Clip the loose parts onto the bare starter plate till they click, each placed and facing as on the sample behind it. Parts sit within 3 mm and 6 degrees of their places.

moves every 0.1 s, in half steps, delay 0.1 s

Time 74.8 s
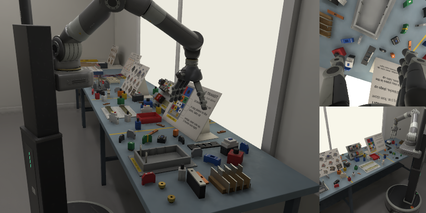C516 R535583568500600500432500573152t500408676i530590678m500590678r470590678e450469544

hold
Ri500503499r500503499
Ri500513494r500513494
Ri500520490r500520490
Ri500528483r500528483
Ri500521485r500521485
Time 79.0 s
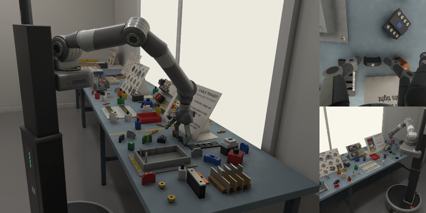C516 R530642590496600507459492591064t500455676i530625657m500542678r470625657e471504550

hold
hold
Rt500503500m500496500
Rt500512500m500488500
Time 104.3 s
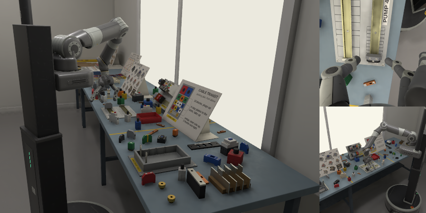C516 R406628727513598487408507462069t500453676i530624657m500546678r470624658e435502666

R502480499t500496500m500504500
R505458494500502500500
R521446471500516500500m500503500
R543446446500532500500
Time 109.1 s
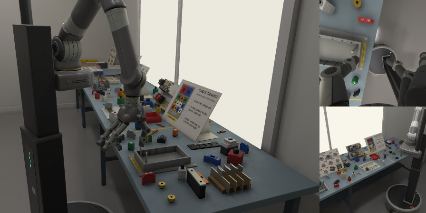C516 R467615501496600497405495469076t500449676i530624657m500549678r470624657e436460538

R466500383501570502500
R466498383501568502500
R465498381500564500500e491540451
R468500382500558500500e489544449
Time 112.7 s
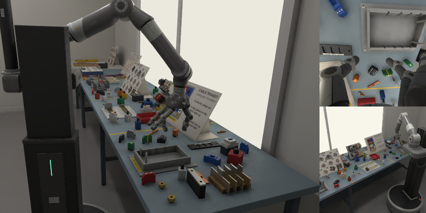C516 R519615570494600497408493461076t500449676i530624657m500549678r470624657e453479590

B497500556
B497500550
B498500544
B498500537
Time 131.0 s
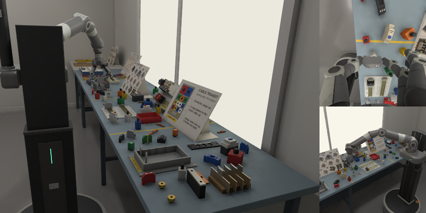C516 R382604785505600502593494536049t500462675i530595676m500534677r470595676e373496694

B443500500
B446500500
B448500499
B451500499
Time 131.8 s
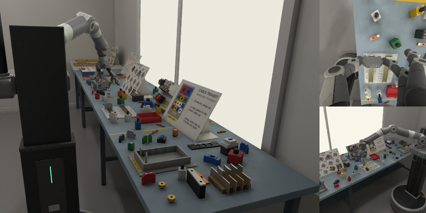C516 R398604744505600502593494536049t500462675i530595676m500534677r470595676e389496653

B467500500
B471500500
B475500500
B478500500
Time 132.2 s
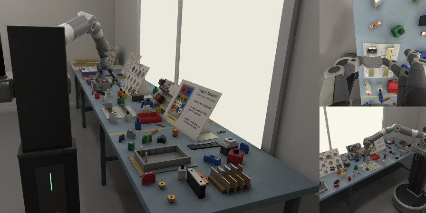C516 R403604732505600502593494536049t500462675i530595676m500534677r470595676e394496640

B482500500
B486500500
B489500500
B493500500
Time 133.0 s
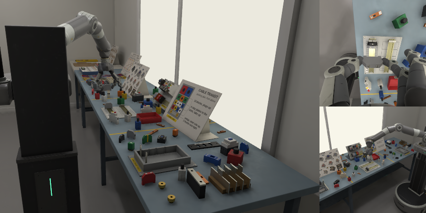C516 R405604725506600501593494536049t500462675i530595676m500534677r470595676e397496633

hold
hold
hold
hold
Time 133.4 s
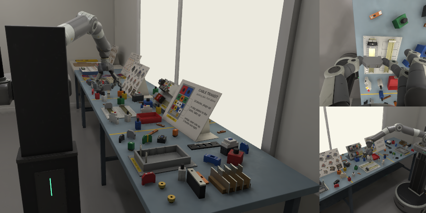C516 R405604725506600501593494536049t500462675i530595676m500534677r470595676e397496633

hold
hold
R509502484
R519510470
R519534475
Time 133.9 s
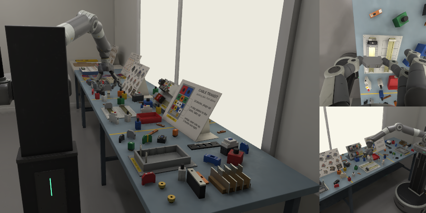C516 R407605722506600501593494536049t500462675i530595676m500534677r470595676e399494632

R513562487500498500500
R503578501
R497580509500498500500
R493578512
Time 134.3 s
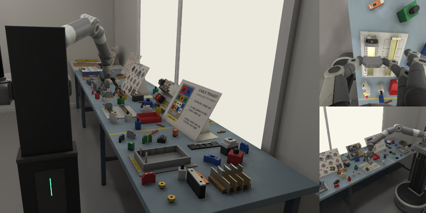C516 R408621721505600501593495537049t500462675i530595676m500534677r470595676e399503634

R496574512
R498558511
R497540507
R498518501
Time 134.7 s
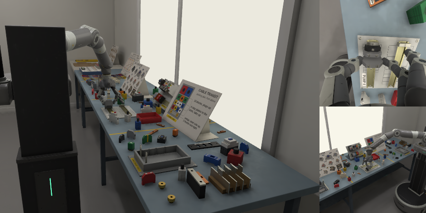C516 R408635723505600501593495537049t500462675i530595676m500534677r470595676e397515637

R500504500
hold
hold
hold
R498508501
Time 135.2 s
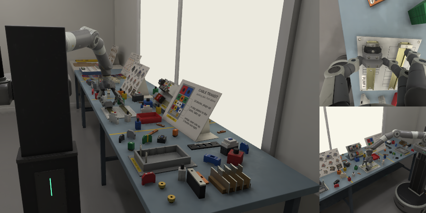C516 R408635724506600502593494537049t500462675i530595676m500534677r470595676e398516637

R499514503501502502500
R499516503
R499512503
R498510501
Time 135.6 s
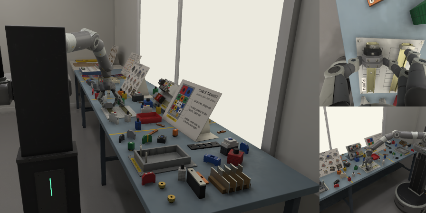C516 R408638724505600502593495536049t500462675i530595676m500534677r470595676e397519638

R500512500
R500516500
R500522500
R500526500
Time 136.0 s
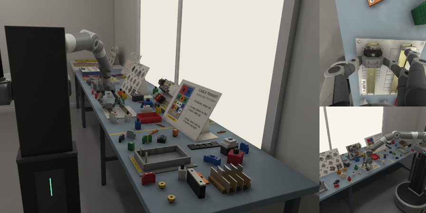C516 R407639724505600502593495536049t500462675i530595676m500534677r470595676e397520638

R500530500
R500530500t500530491m500457483
R500530500
Rt500531490m500456482
hold
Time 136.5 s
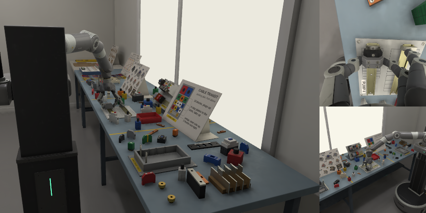C516 R407639724504600502593495536049t500462675i530595676m500534676r470595676e397521638

R500526500
R500518500
R500508500e504502499
R500500500e507500500
R500494500
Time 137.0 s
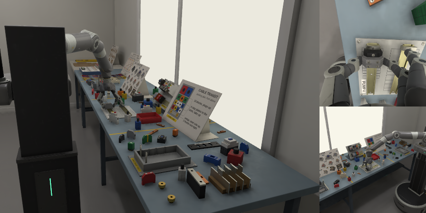C516 R407639724505600502593495536049t500462675i530595676m500534677r470595676e398520638

hold
R501494502
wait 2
R500498500t500516497m500477494
Rt500501500m500499500
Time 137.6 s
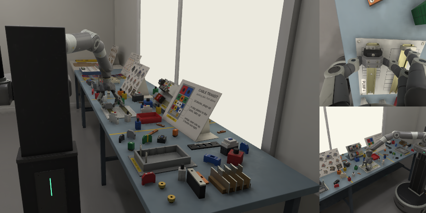C516 R408639724505600502593495536050t500461675i530595676m500535677r470595676e398520638

R500500500t500499500m500501500
Rt500498500m500502500
Rt500497500m500503500
Rt500493500i500508496m500508500r500508496
Rt500492500i500516491r500517491
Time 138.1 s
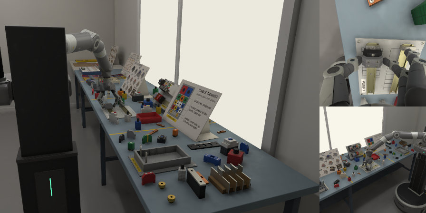C516 R408639724505600502593495536059t500457676i530597675m500539677r470596675e398520638

Rt500495500i500517490r500517490
R500496500t500497500i500516490m500504500r500516489
R500480500t500496500i500512491m500505500r500514490
R499460498i500510492
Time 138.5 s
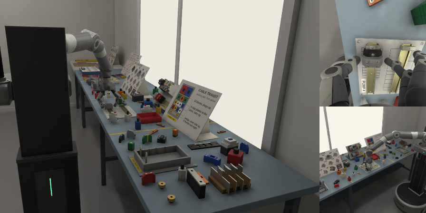C516 R408637724505600502593495536071t500452676i530617663m500546677r470618662e398518637

R502432492500496500500i500507494r500506495
R508414480500490500500r500502498
R520414455498480501500i500503498r500502498
R532428427498468501500r500504496
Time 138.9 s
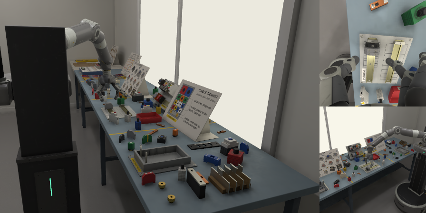C516 R410620719505600503590495544076t500449676i530624657m500548677r470621660e402500633

R542454406498460501500e559406441
R547480395497456502500e565426436
R548496392497450502500r500503497e561442437
R548500390497446502500e559450433
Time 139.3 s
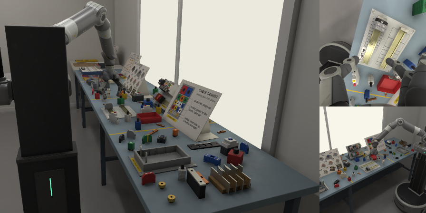C516 R420614697503600504569495572076t500449676i530625657m500548677r470621660e415481619

R547500391497444502500e558458432
R549500391497442499500r500503497e555464431
R548502390496440501500
R545500392497438502500
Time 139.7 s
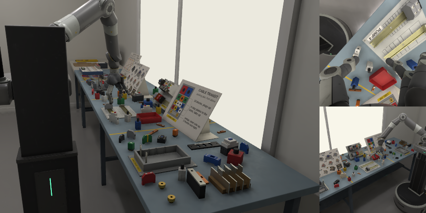C516 R430614673501600503530496595076t500449676i530625657m500548677r470620661e427473603

R546500394497438502500r500503497
R549500391496440501500
R548500392497440499500r500503497e540484420
R548500392497440499500r500503497
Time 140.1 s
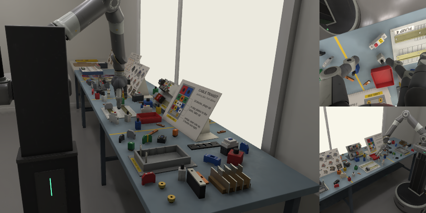C516 R440614649500600502482498598076t500449676i530625657m500548677r470618662e436467585

R547500391497442499500r500503497
R546500394497444499500r500503497
R546500394497448499500r500504497
R547502391497452499500e501480441
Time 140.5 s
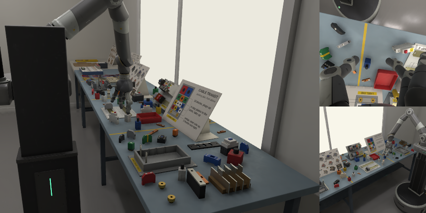C516 R451614624500600501442499582076t500449676i530625657m500548677r470616664e441464567

R548506392497456499500e486474466
R542516401497462499500r500505496e489482483
R531544425497472499500r500505496e504506509
R522566454499480498500r500504496e522532529
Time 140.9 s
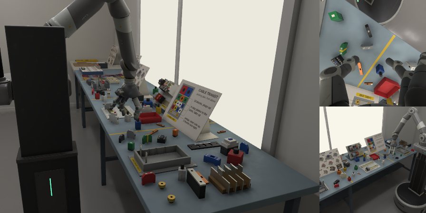C516 R460619603499600500421499562076t500449676i530625657m500548677r470622659e440461563

R513562479e523536530
R504542495r500503497e516528528
R497520499r500503497e505514518
Re500502510
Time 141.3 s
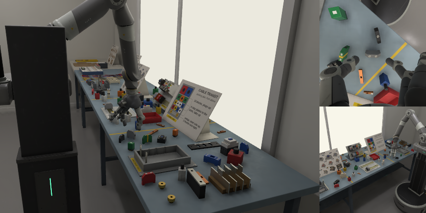C516 R461629600500600500419500558076t500449676i530625657m500548677r470621660e444468567

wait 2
Rr500503497
R500500500
hold
Rr500503497
R500502500500498500500
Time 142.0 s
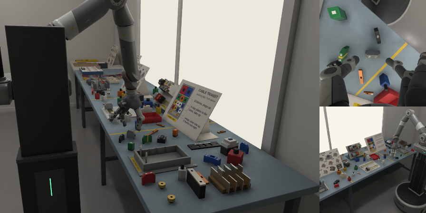C516 R461629600500600500419500558076t500449676i530625657m500548677r470619662e444468568

R499514498500496500500r500503497
R499526498501494502500r500506494
R499536498
R499540498500498500500
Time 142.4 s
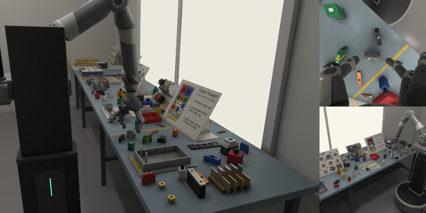C516 R461634600499600500417499556076t500449676i530625657m500548677r470619662e447472569

R497538499
R500528500
R502514499r500506495
Rr500503497
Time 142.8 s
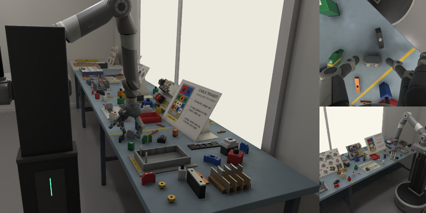C516 R461640600499600500417500555076t500449676i530625657m500548677r470620661e449476574

Rr500505496
hold
hold
Rt500504500m500496500
Rt500512500m500488500
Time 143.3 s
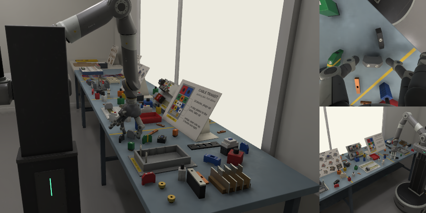C516 R461640600500600500417500555075t500450676i530625657m500548677r470624657e448476574

Rt500512500
Rt500512500m500489500
Rt500504500i500499501r500499500
Rt500516497i500496503m500476494r500496503
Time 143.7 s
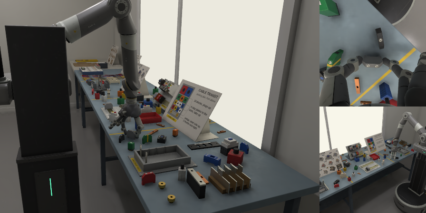C516 R461640600500600500417500555053t500461676i530625657m500537678r470624658e448476574

Rt500529491i500493506m500456483r500493506
Rt500537486i500493506m500448475r500492506
Rt500533488i500492506m500452478r500492506
Rt500532489i500492506m500454480r500492506
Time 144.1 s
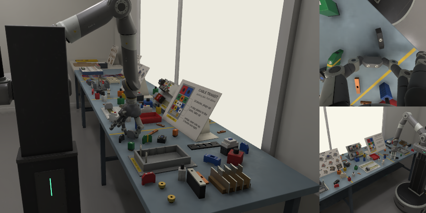C516 R461640600500600500417500555049t500463675i530617664m500535677r470615664e448476574

Rt500529490i500492506m500457482r500492505
Rt500528492i500492505m500459484r500492505
Rt500527492i500492505m500460485r500492505
R500496500t500526492m500461485r500492505
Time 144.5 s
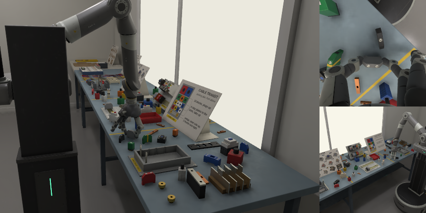C516 R461640600500600500417500555049t500462675i530606671m500535678r470606671e448476574

R498478501i500494503m500462486r500492504
R497458502t500525493r500493504
R486434512500502500500i500495502r500494503
R469422526500504500500i500495502
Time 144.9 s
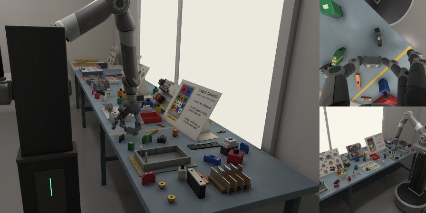C516 R460631601500600500417500556049t500462675i530600674m500535678r470597676e445469570

R445438550500506500500i500495502
R420468571498508501500
R410488581498510501500
R410496581500512500500m500463487
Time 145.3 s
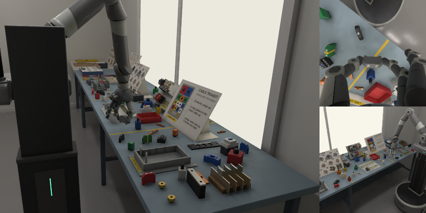C516 R444622615500600500420500561049t500462675i530595676m500535678r470595676e433461580

R405500577501512502500
R401502572501512502500
R400500566500512500500
R396500561500514500500
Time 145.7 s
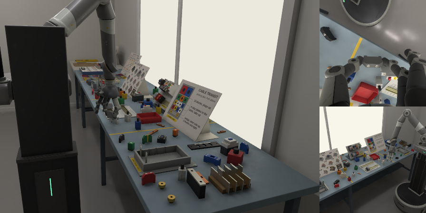C516 R419622633500600500428500569049t500462675i530595676m500535678r470595676e420461597

R391500553501514502500t500524493m500464487
R388500545501514502500
R385498537500514500500
R383498531500516500500m500463487
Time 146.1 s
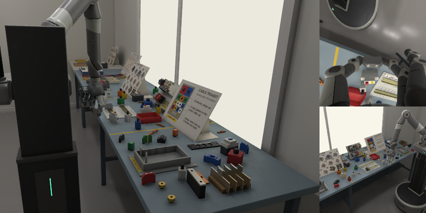C516 R397622642500600500435500576049t500462675i530595676m500535678r470595676e402460609

R380500523501516502500
R382500515501516502500
R381500506500516500500
R378500499500516500500
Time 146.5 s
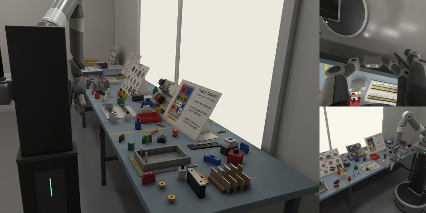C516 R371622645500600500446500584049t500462675i530595676m500535678r470595676e381460615

R380500490501516502500
R381500482501516502500e413500497
R384500475500518500500e411500490
R384500468500518500500
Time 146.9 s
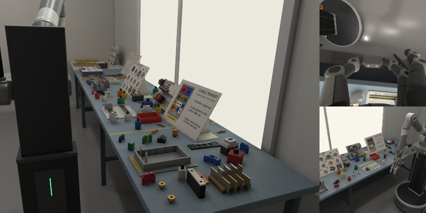C516 R344622642500600500458500591049t500462675i530595676m500535678r470595676e359460614

R383498464501516502500
R385498460499516503500
R387500459498518501500
R386502461500516500500
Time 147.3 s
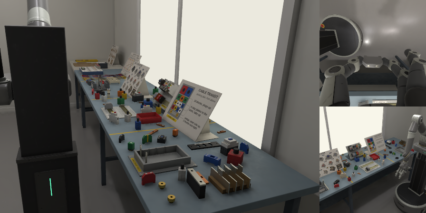C516 R318622633500600500471500596049t500462675i530595676m500535678r470595676e339460608

R383500464500516500500
R384498465501516502500
R384500468501516502500
R384500468500516500500
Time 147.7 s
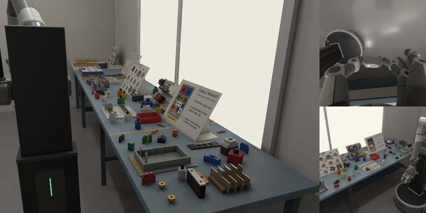C516 R292622626500600501483499599049t500462675i530595676m500535678r470595676e322463599

R382500469500514500500
R382500472501514502500
R384500472499514503500e446530471
R384498472499512503500e449532472
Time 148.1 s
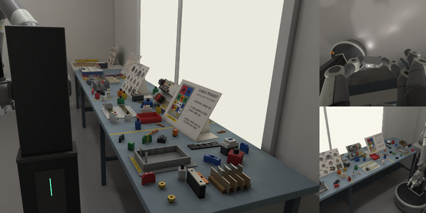C516 R265623619500600501495499600049t500462675i530595676m500535678r470595676e308468591

R383498474501512502500e447536468
R382500472500512500500e446542467
R383500471500510500500e449548467
R384500472501510502500e451552468
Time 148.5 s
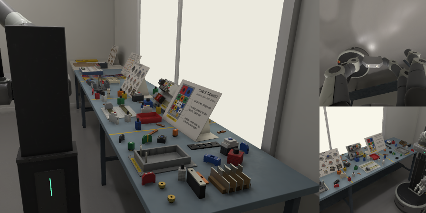C516 R239623613501600500504500600049t500462675i530595676m500535678r470595676e296478584

R393500474501508502500e456552472
R405500478501506502500
R429500485501506502500
R456500492
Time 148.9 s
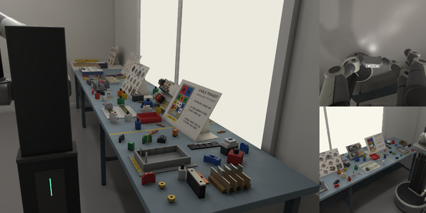C516 R218623608501600501510499599049t500462675i530595676m500535678r470595676e287489578

R479498495
hold
R500498500499500503500
hold
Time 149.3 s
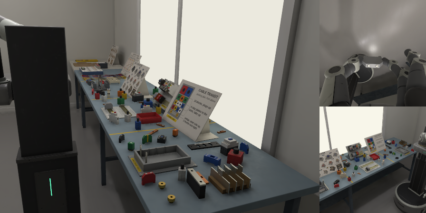C516 R215622607500600501510499599049t500462675i530595676m500535678r470595676e286491577

B499500499
B495500493
B488500481
R503500501 B478501467
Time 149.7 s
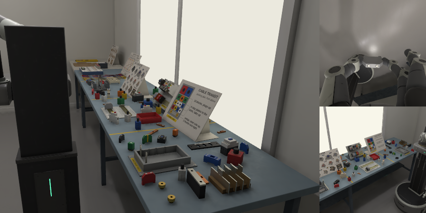C516 R218623609500600501513499599049t500462675i530595676m500535678r470595676e288490577

R504498502 B470501455
R504498502500502500500 B463502446
R502498499 B457502438
B453503432
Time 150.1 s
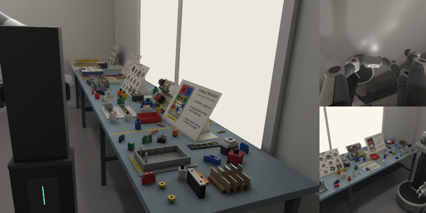C516 R238623619500600501530499595049t500462675i530595676m500535678r470595676e302491576

R501498497 B451503427
B451503427
B451503429
R500500500 B454503433
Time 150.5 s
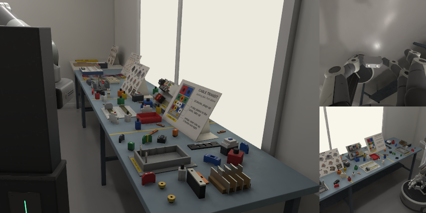C516 R267623626500600501550499586049t500462675i530595676m500535678r470595676e319490570

B459503439
R500500500 B465502449
B472502461
R496500498 B480501473
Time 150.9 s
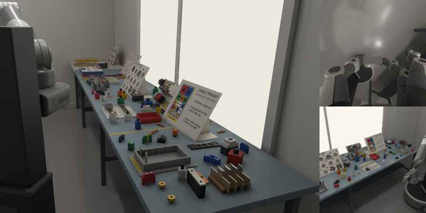C516 R289622627500600501564500577049t500462675i530595676m500535678r470595676e331490564

R498500501 B489501485
R496500501499498498500 B499501494
B510501491
B521500481
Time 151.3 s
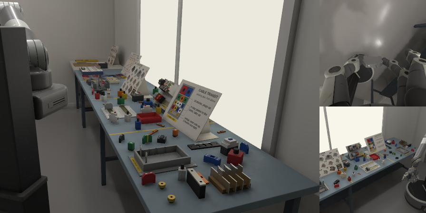C516 R292622628501600501566499575049t500462675i530595676m500535678r470595676e333491564

R505502504 B532500469
R508502504 B541499460
B550498452
R504500502 B556497448
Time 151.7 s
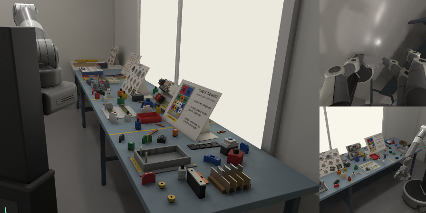C516 R315623654501600501574499568049t500462675i530595676m500535678r470595676e349491585

B561497445
B564497443
B565496442
B563496442
